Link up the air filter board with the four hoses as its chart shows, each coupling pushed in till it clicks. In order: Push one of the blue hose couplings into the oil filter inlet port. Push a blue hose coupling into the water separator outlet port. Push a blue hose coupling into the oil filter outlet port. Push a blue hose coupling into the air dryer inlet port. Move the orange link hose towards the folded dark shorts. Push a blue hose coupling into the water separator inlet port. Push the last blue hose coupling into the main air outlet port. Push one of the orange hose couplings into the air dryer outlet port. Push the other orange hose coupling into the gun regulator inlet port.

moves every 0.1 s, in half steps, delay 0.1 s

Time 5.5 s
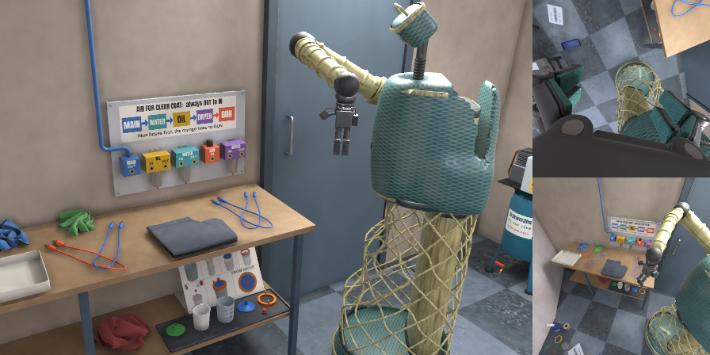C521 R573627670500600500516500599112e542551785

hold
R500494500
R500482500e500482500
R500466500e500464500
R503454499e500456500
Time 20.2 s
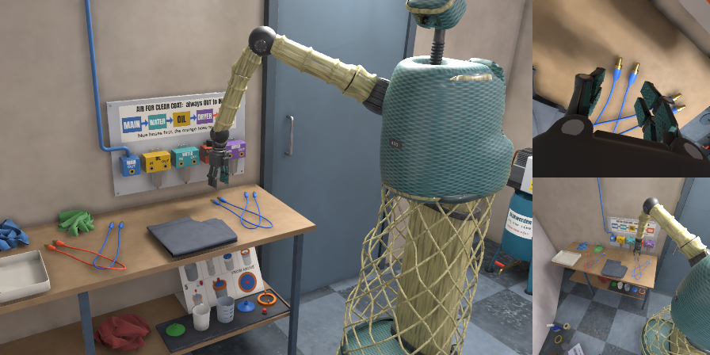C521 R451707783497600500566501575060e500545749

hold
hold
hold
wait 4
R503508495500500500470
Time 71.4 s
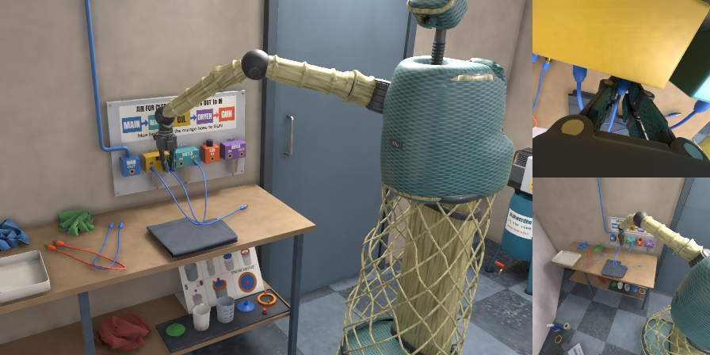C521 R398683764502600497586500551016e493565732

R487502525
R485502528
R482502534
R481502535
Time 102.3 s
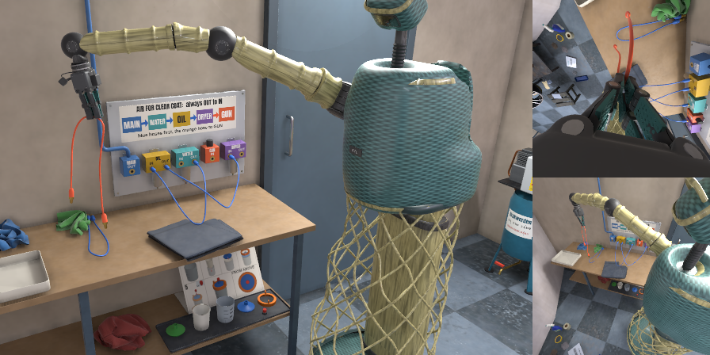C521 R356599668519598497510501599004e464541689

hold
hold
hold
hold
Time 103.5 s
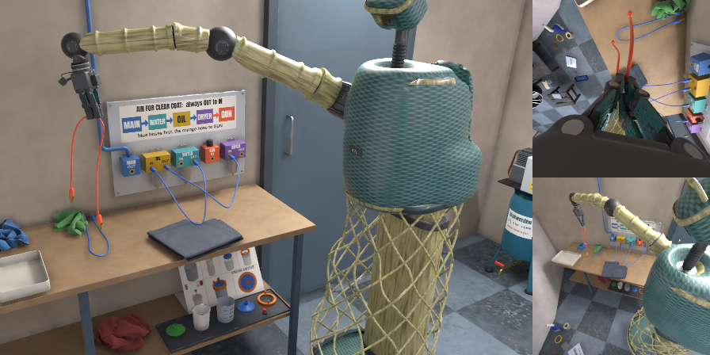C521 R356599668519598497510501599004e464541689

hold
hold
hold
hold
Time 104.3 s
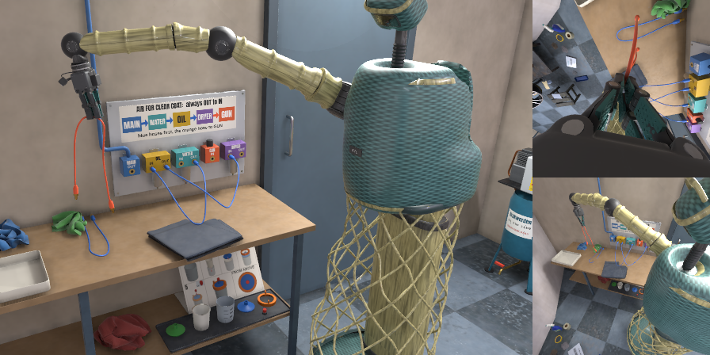C521 R356599668519598497510501599004e464541689

hold
hold
hold
hold
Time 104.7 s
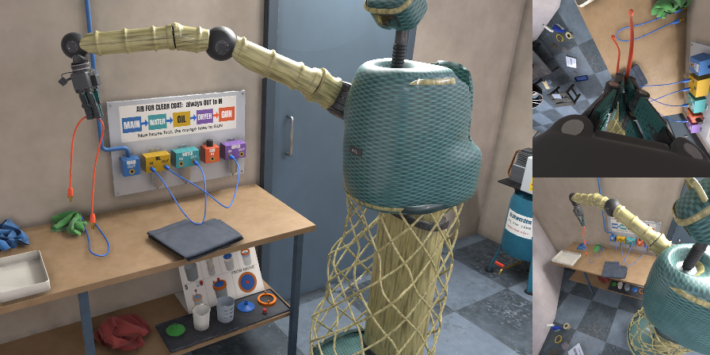C521 R356599668518598497510501599004e464541689

hold
hold
hold
hold
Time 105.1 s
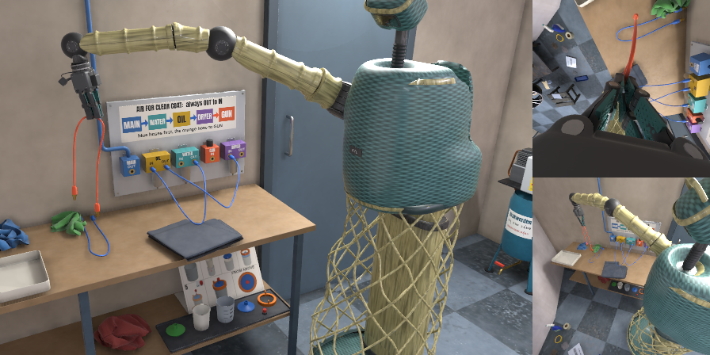C521 R356599668518598497510501599004e464541689

hold
hold
hold
hold
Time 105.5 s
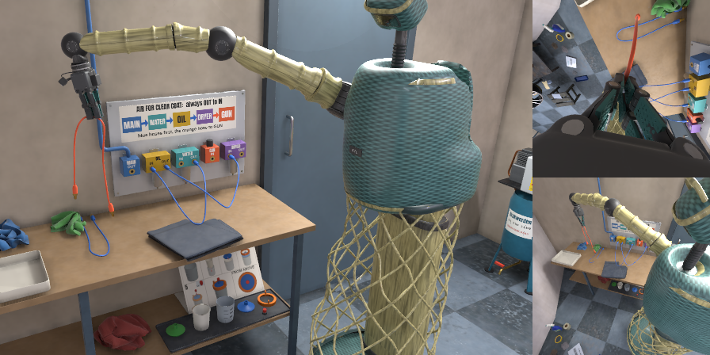C521 R356599668519598497510501599004e464541689

hold
hold
hold
hold
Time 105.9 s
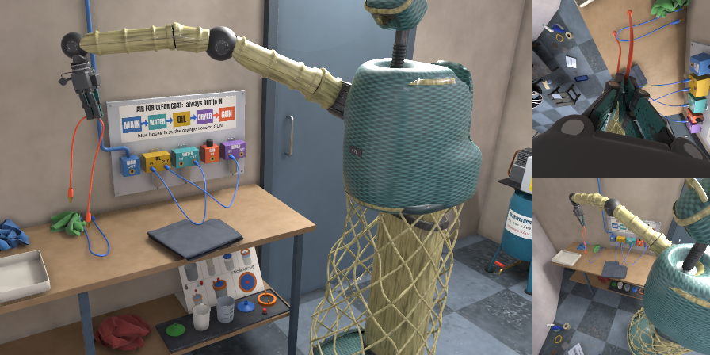C521 R356599668518598497510501599004e464541689

hold
hold
hold
hold
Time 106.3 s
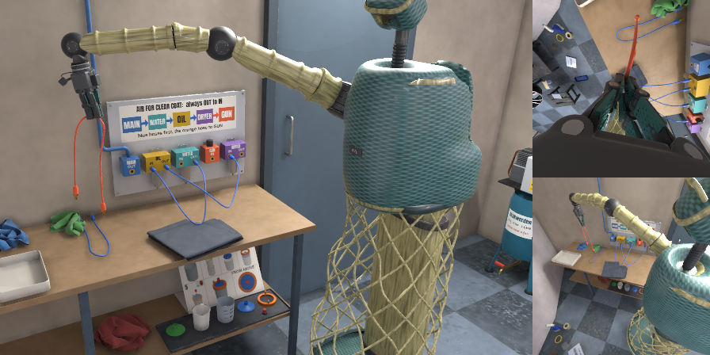C521 R356599668518598497510501599004e464541689

hold
hold
hold
hold
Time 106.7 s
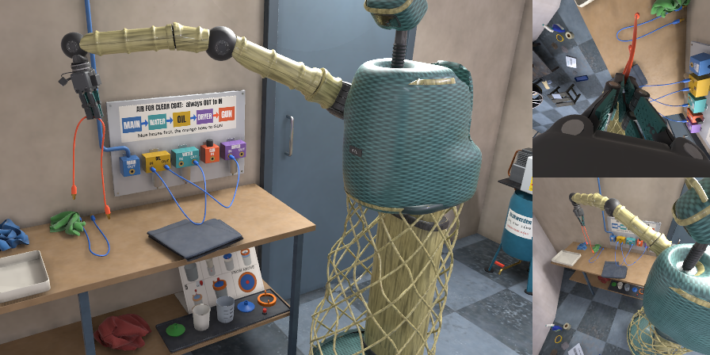C521 R356599668518598497510501599004e464541689

hold
hold
hold
hold
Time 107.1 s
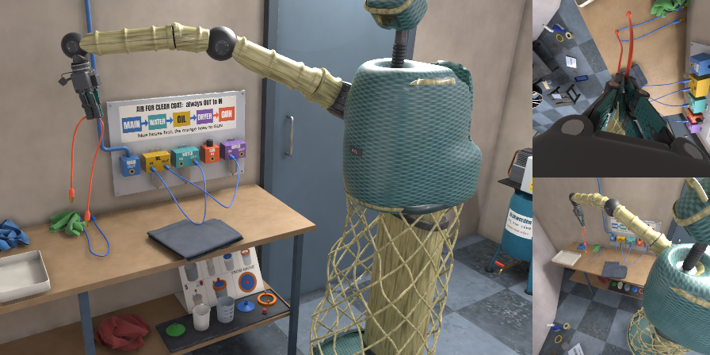C521 R356599668518598497510501599004e464541689

hold
hold
hold
hold
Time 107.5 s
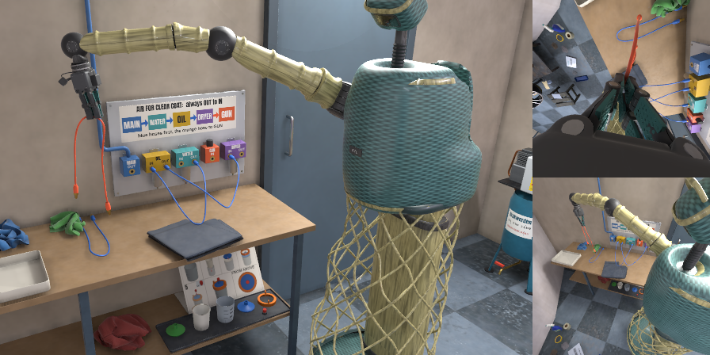C521 R356599668518598497510501599004e464541689

hold
hold
hold
hold
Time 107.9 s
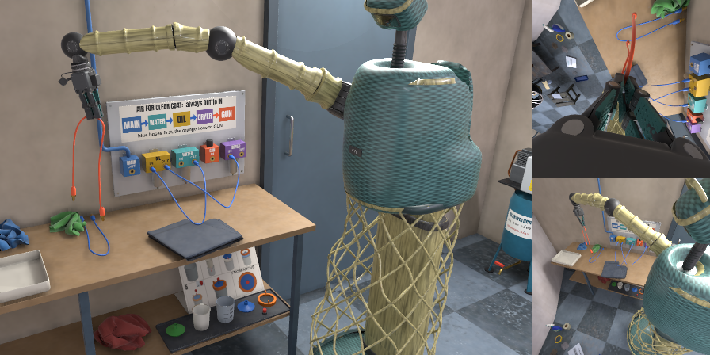C521 R356599668518598497510501599004e464541689

hold
hold
hold
hold
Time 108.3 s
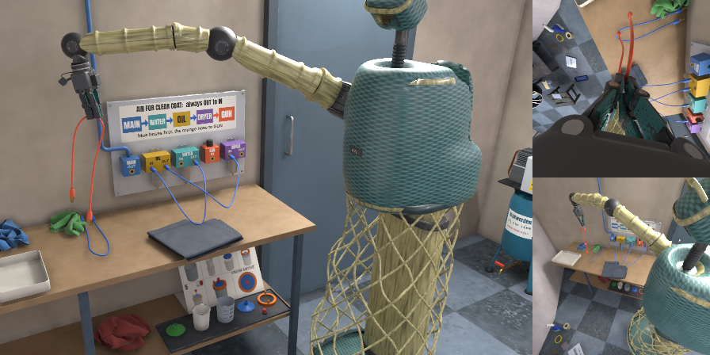C521 R356599668518598497510501599004e464541689

hold
hold
hold
hold
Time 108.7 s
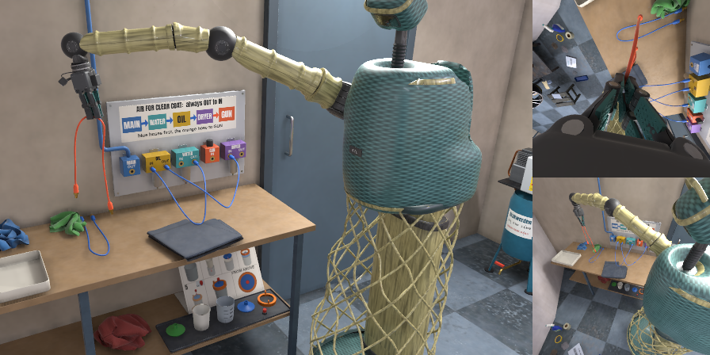C521 R356599668518598497510501599004e464541689

hold
hold
hold
hold
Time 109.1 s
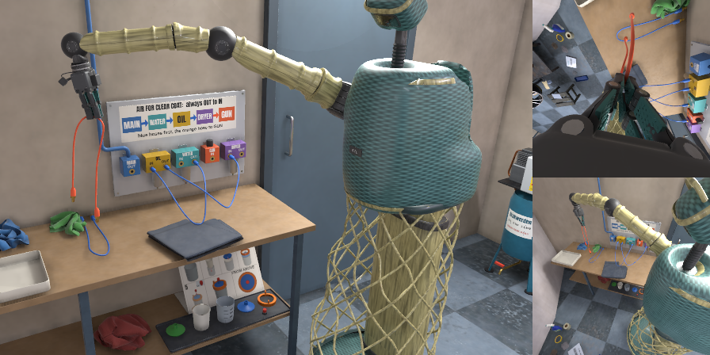C521 R356599668518598497510501599004e464541689

hold
hold
hold
hold
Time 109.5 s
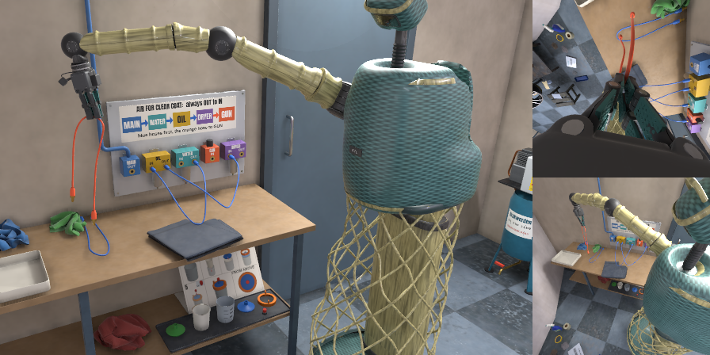C521 R356599668518598497510501599004e464541689

hold
hold
hold
hold
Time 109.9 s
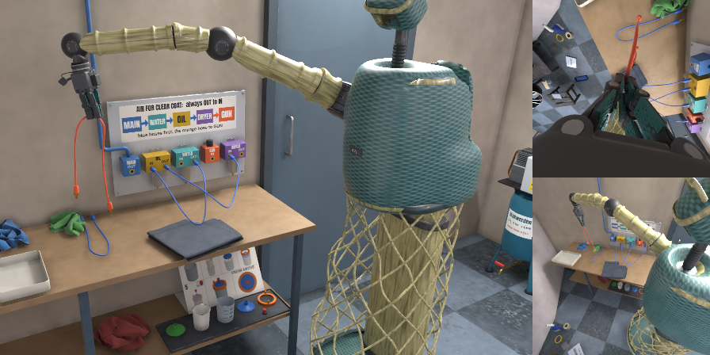C521 R356599668518598497510501599004e464541689

hold
hold
hold
hold
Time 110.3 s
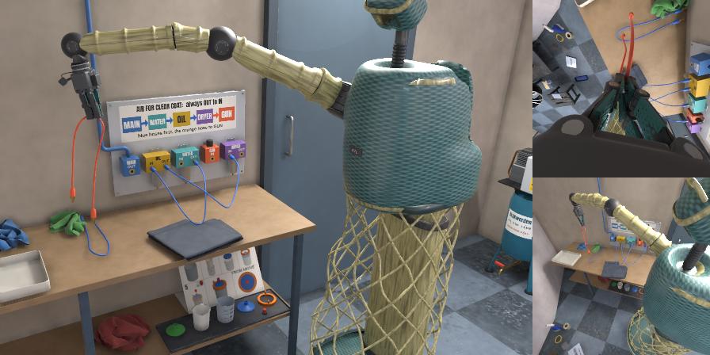C521 R356599668518598497510501599004e464541689

hold
hold
hold
hold
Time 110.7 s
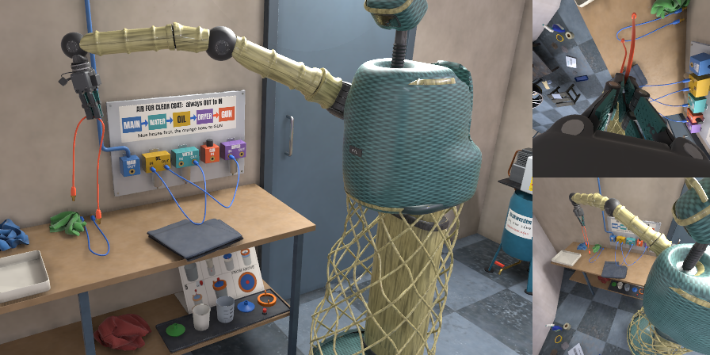C521 R356599668518598497510501599004e464541689

hold
hold
hold
hold
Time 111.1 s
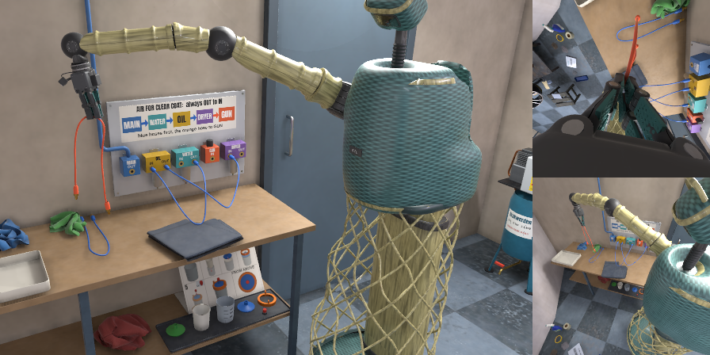C521 R356599668518598497510501599004e464541689

hold
hold
hold
hold
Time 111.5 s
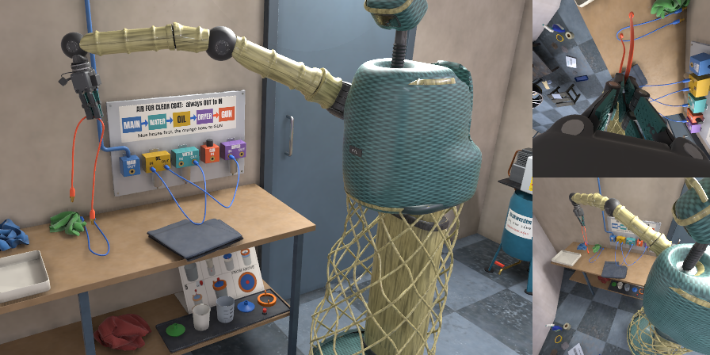C521 R356599668518598497510501599004e464541689

hold
hold
hold
hold
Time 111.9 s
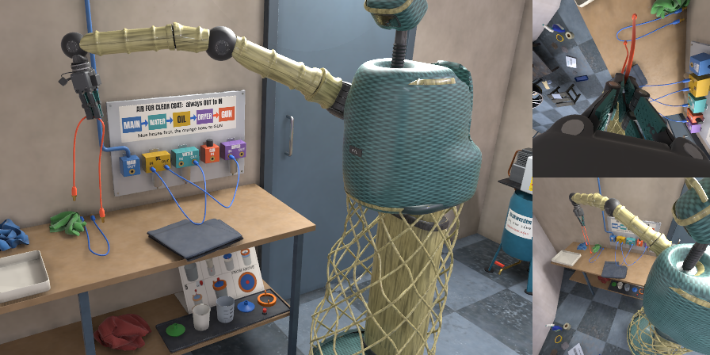C521 R356599668518598497510501599004e464541689

hold
hold
hold
hold
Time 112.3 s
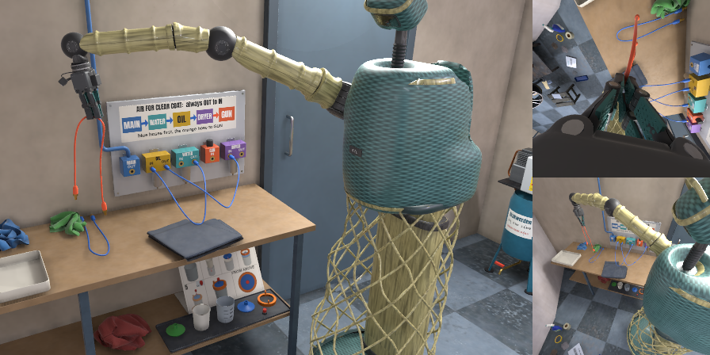C521 R356599668518598497510501599004e464541689

hold
hold
hold
R503480499
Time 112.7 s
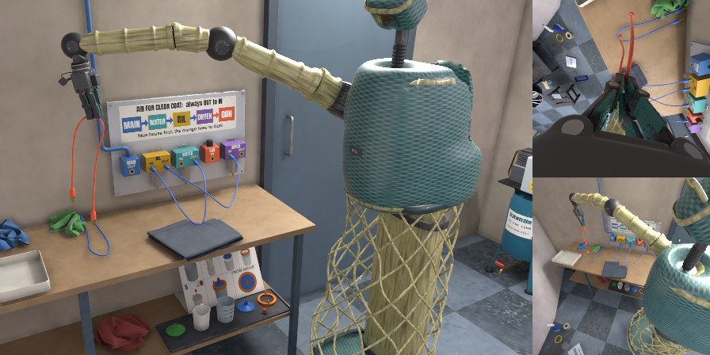C521 R356599668518598497510501599004e464541689

R503458499
R501430498
R501414498
R503424499
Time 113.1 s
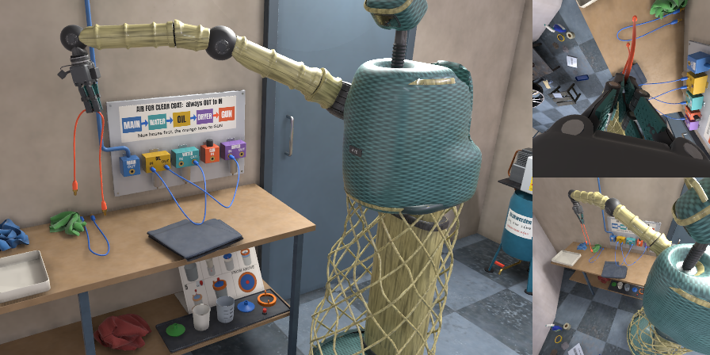C521 R356591668518598497510501599004e464541689

R503450499
R501474498
hold
hold
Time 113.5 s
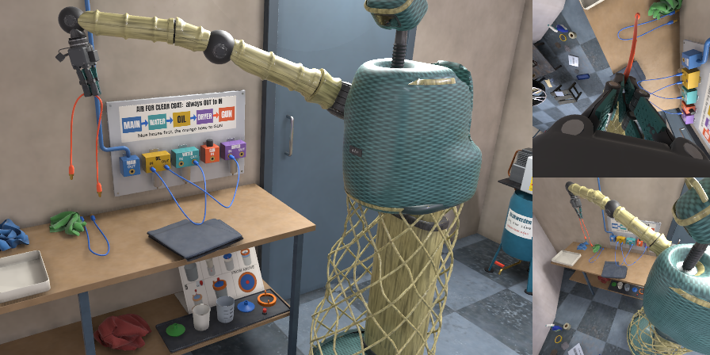C521 R357579667518598497510501599004e462545690

hold
R503498499
B496500500
B483500500
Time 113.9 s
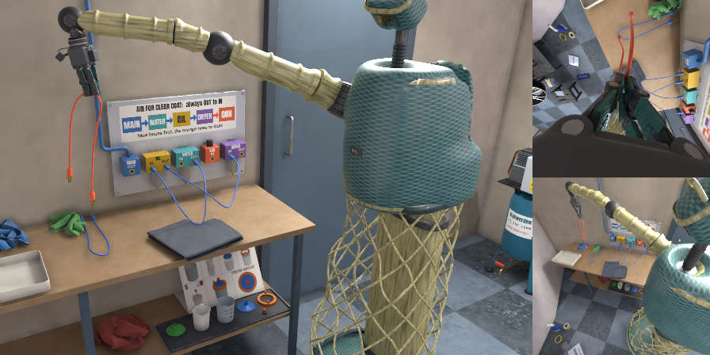C521 R357579667519598497510501599004e462545690

B469500500
B462500501
B464500500
B476500500
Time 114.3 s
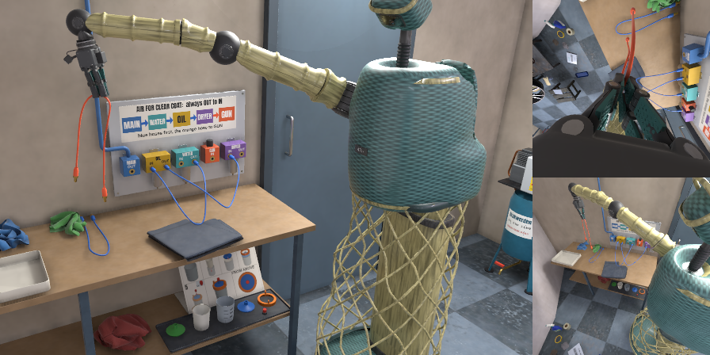C521 R364581673519598498510500599004e472544696

hold
hold
hold
hold
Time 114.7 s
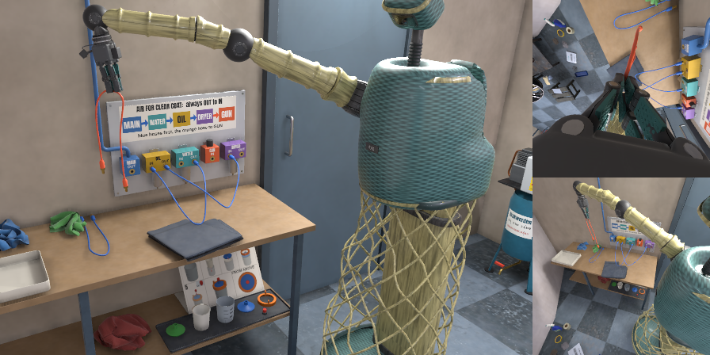C521 R371580676518598497510501599004e477544699

hold
hold
hold
hold
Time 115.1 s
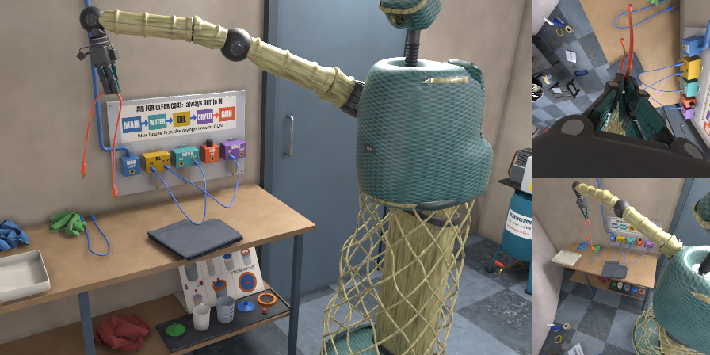C521 R372578677518598497510501599004e478543699

hold
hold
hold
R516486505
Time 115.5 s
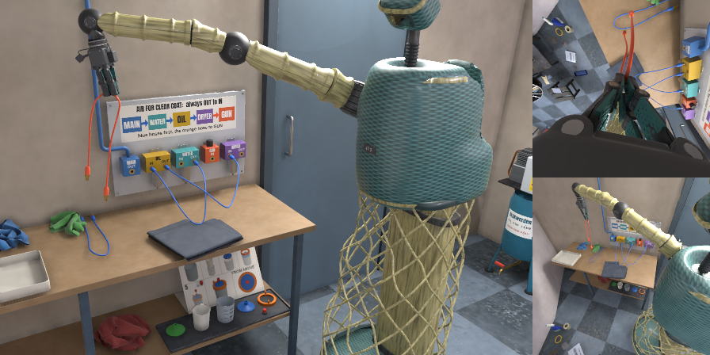C521 R370581676519598498510500599004e477546699

R513492506499502502500
R514500511
R521502522502504501500
R534496532501506503500
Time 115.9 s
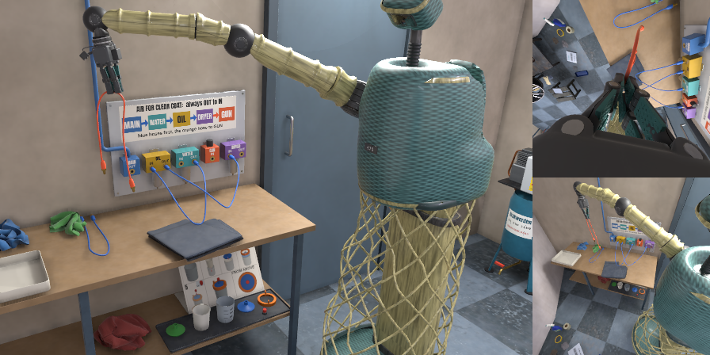C521 R373579678519598497511501599004e480538700

R545490537501508503500
R555492540500508500500
R558496547500510500500
R563498557500512500500
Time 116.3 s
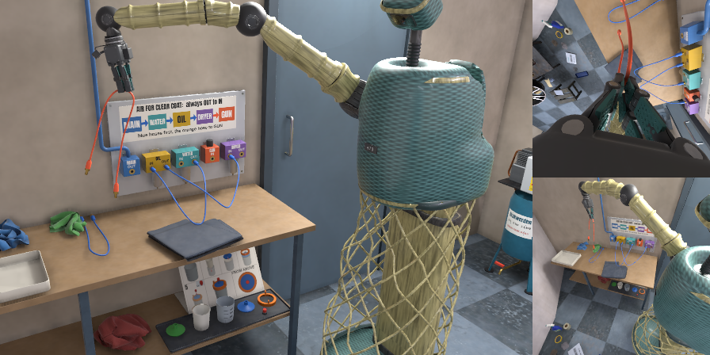C521 R382579686517598496517501599004e490519704

R570496566501512498500
R582494573503512499500
R589494577502514501500
R596494582500516500500
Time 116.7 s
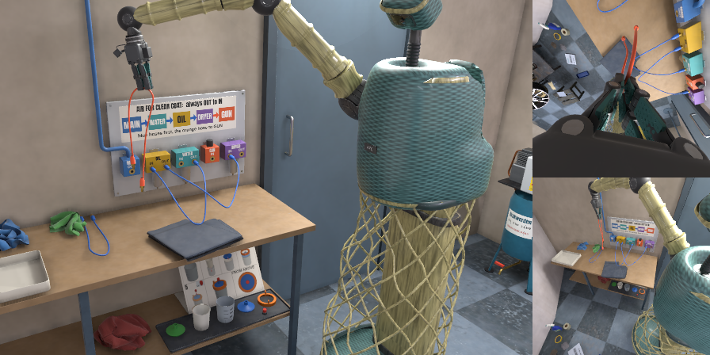C521 R397580701517598494526501597004e504501711

R600494586501518498500
R599496591501518498500e578440533
R599496591501516498500
R600494589501516498500
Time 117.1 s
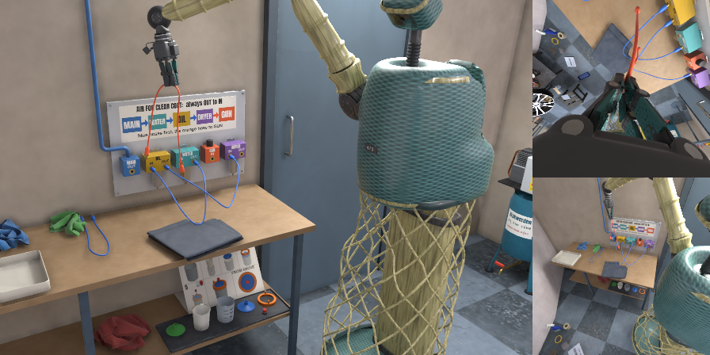C521 R417579720516598492538502592004e522486721

R600494589503518499500
R599496591503518499500e569464498
R601496592501518498500e553474443
R599494588501518498500e535486409
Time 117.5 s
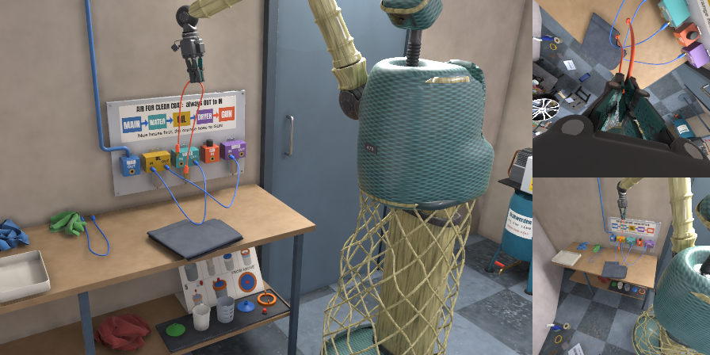C521 R439579741515598490550502587004e539476727

R597494587504516498500e517500395
R597496587504516498500e498512396
R596498589503516499500e482520410
R589502585503516499500e486514449
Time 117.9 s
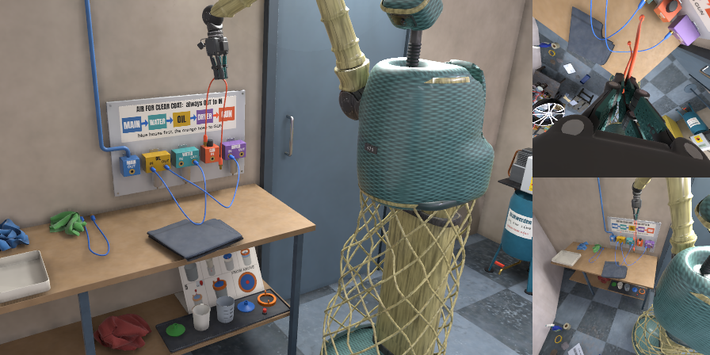C521 R461579760513598487561502579004e545475708

R580506577504514498500e483514471
R575512569502512497500e483510490
R566516561501510498500e493500512
R557524553503510499500e487502513
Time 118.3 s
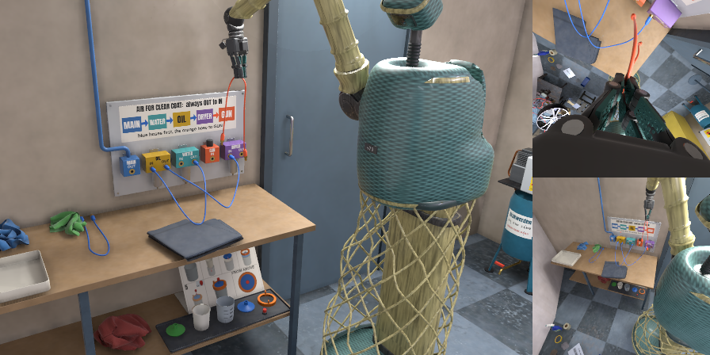C521 R479582778512598486570502572004e543477702

R550528549503508499500e466516498
R542534539503506499500e464518501
R532540531503506499500e476510516
R527546526e480506525
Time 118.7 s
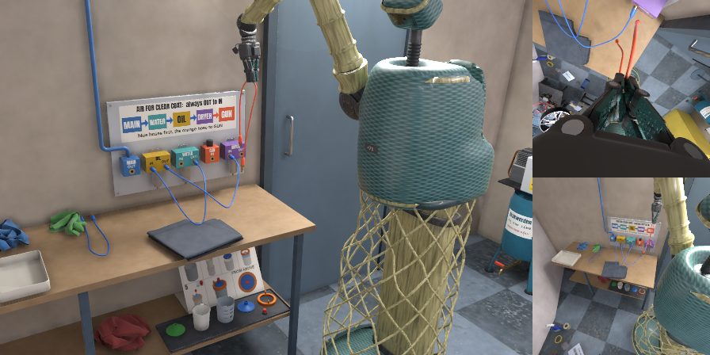C521 R490588788511598485574501567004e538478704

R524552522500504500500e479508527
R514556511e477510526
R507562504
R502564501
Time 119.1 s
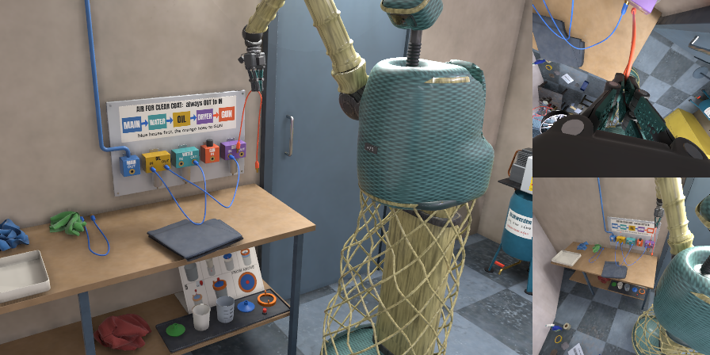C521 R495600793511598485576501565004e534480710

R501564498
R501562498
R501562498
R501560494e470518522
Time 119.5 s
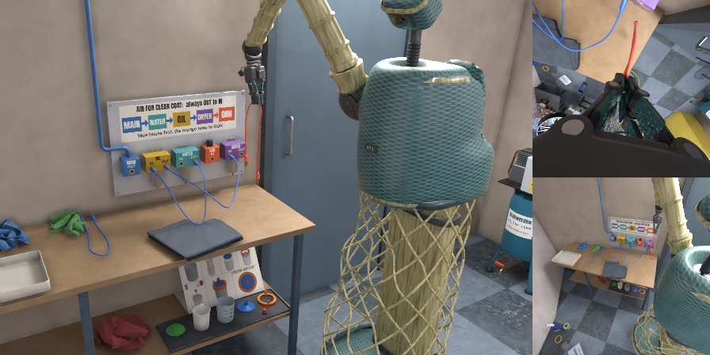C521 R495614793511598485576501565004e528483717

R501558491
R500556484
R503554480
R502550473
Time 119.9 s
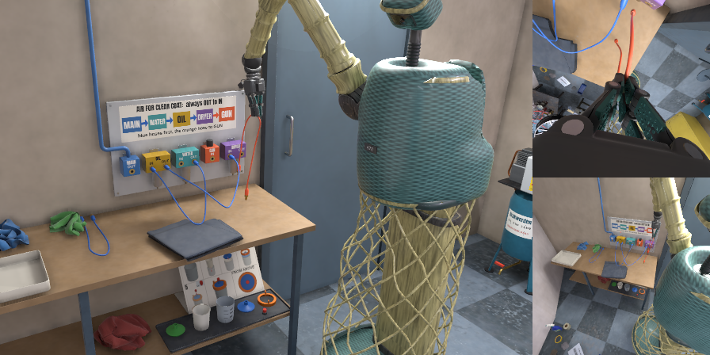C521 R494626792511598485576501565004e521486722

R502548466
R501546456
R501544449502502501500
R502542443
